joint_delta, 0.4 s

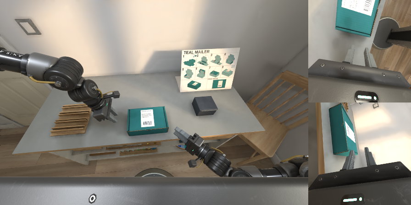R joints 22 52 -101 131 48 -5 -68, 350 -113 126, 70 71 -7, 9 1 100, 30. L joints 110 39 -126 131 -48 -4 91, 410 201 164, 3 -26 -97, -99 -10 -1, 29. Torso joints 775. Base. Head 0 53. Camera 124 2 663, 61 0 -79, 0 -100 0

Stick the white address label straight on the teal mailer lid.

R499499500500501499498500 L500503499499498502497500 B500500500
